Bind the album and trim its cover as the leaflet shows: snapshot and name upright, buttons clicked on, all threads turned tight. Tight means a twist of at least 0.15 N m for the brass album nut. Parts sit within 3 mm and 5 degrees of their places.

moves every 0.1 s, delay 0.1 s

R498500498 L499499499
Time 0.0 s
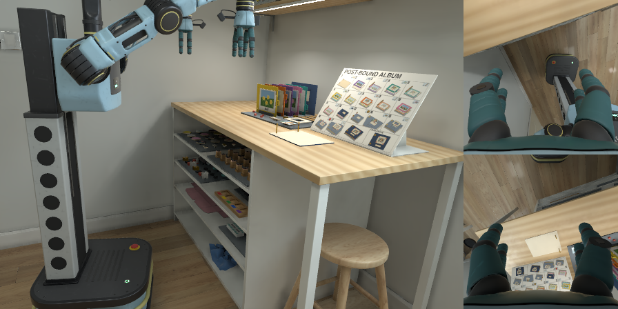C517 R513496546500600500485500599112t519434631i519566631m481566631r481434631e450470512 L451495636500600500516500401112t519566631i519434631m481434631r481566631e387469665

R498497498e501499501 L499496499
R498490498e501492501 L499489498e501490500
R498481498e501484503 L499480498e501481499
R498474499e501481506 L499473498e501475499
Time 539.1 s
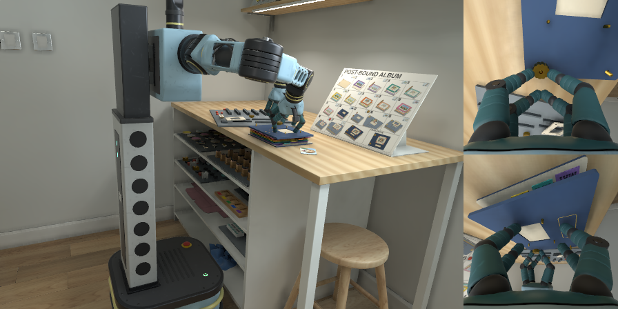C517 R554557543494583555401500490058t519463631i519537631m481537631r481463631e520500447 L552559584496600508412500453017t518517630i519483630m481495626r481506627e497494629

Li504527487
Li504527486
Ri500501500 Lt500491497i502514495m500507497r500493497
Ri500501500 Lt500499500i500500501m500500499r500501500
Ri500501500 Lt500502500i500498500m500498500r500502500
Ri500500501 Lt500504500i500496499m500496500r500504500
Lt500507500i500494499m500489502r500509501
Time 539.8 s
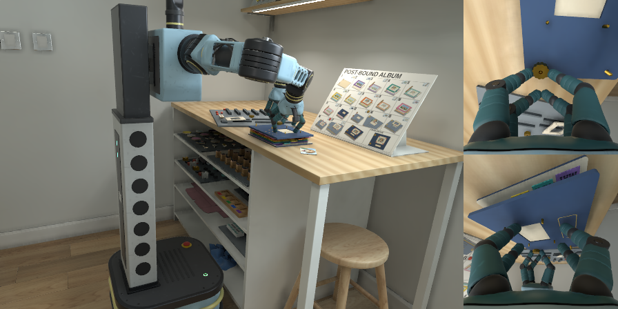C517 R554558543494583556401500490058t519463631i519537631m481537631r481463631e520500447 L553559584496600508412500453023t518519631i519480631m481494627r481509627e498494629

Lt500507500i500494500m500486503r500512503
L499500501t501503500i500497500m500487503r500511503
Lm500491502r500508502
L498499500500487500500r500505501
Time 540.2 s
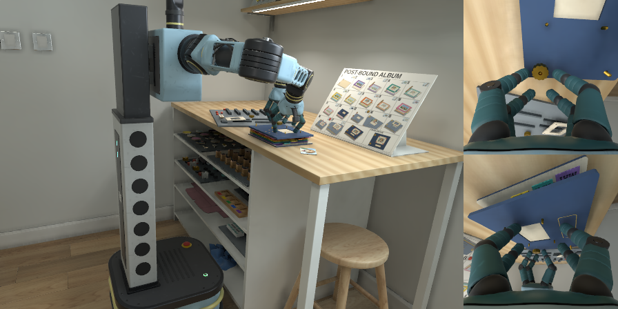C517 R554557543494583556401500490058t519463631i519537631m481537631r481463631e520500447 L553559584496600508412500453034t518525631i519475631m481480630r481520630e497494629

L495498497500465500500m500497501
L494499494500443500500m500498501r500502501
L494500492500430500500
Ri500501500 L495501493500438500500e500499500
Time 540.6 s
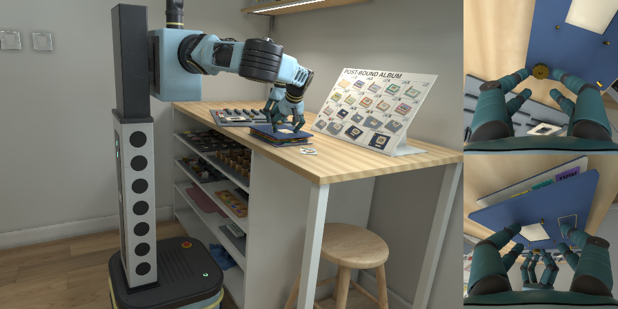C517 R554557543494583556401500490058t519463631i519537631m481537631r481463631e520500447 L552559583494600506429500429033t519525631i519475631m481477631r481523630e497494629

L497501495500459500500e500497499
hold
hold
hold
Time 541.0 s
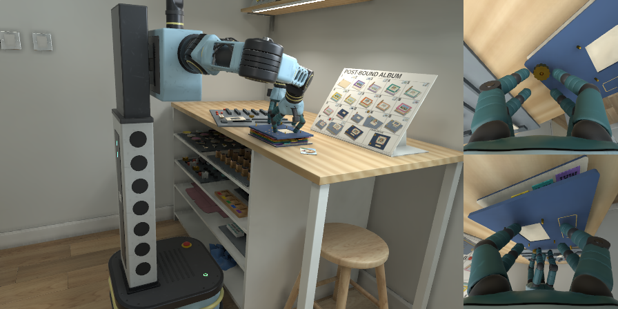C517 R554558543494583556401500490058t519463631i519537631m481537631r481463631e520500447 L551559581492600502477500403033t519525631i519475631m481476631r481524631e497493629

hold
hold
Ri500501501 Lt500490500i500510500m500505500r500495500
hold
Lt500496500i500504500m500505500r500495500
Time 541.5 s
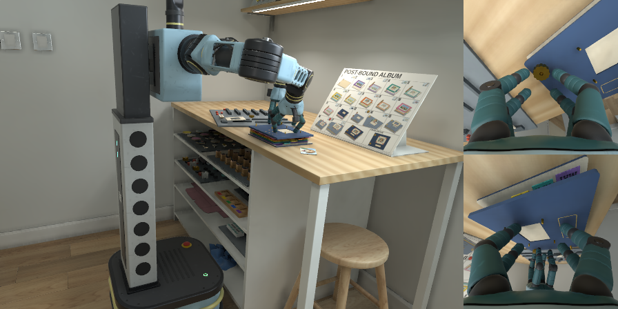C517 R554558543494583556400500490058t519463631i519537631m481537631r481463631e520500447 L550559581491600502477500403024t519520631i519479631m481478631r481522631e497493629

Lt500501500m500505500r500495500
Lm500505500r500495500
Ri500501501 Lt500493498i500509497m500508497r500492497
Lt500481493i500526489m500523489r500477489
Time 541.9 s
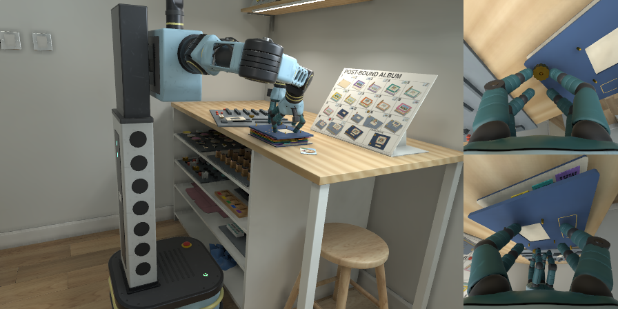C517 R554558543494583556401500490058t519463631i519537631m481537631r481463631e520500447 L550559581492600502477500403023t519520631i519481631m481484631r481516631e497493629

Lt500472486i500538477m500534478r500466478
Li500537477m500528481r500472481
Lt500475487i500535479m500521486r500478486
L500499502500502500500t500476489i500534481m500519488r500481488
